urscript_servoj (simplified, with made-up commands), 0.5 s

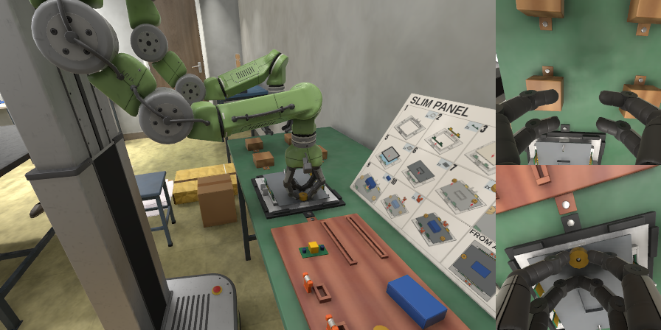R joints -16 -4 29 68 149 110 -13, 470 -67 33, 2 9 -100, -99 12 -1, 18, tips 18 -16 146, 18 18 146, -18 4 145, -18 -5 145. L joints 10 -4 25 85 130 135 -53, 461 266 99, 0 0 -100, 99 13 0, 45, tips 19 30 130, 18 -30 130, -18 -30 130, -18 30 130. Torso joints 835. Base. Camera 303 -667 411, 3 91 -42, 99 -7 -8
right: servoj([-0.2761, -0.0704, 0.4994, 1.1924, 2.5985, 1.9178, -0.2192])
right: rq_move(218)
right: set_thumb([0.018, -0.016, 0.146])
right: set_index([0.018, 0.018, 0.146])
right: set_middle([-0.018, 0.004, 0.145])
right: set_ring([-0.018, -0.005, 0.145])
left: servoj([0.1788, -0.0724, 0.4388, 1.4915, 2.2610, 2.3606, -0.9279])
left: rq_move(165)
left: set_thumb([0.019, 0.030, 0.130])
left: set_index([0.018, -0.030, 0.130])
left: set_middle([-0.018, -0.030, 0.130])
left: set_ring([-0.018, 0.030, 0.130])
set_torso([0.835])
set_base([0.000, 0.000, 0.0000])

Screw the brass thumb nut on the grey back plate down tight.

right: servoj([-0.2762, -0.0673, 0.4810, 1.2137, 2.6031, 1.8991, 0.0051])
right: rq_move(249)
right: set_thumb([0.018, 0.016, 0.126])
right: set_index([0.018, -0.026, 0.116])
right: set_middle([-0.018, -0.035, 0.112])
right: set_ring([-0.018, 0.035, 0.112])
left: set_thumb([0.019, 0.031, 0.130])
set_base([0.000, 0.000, -0.0004])
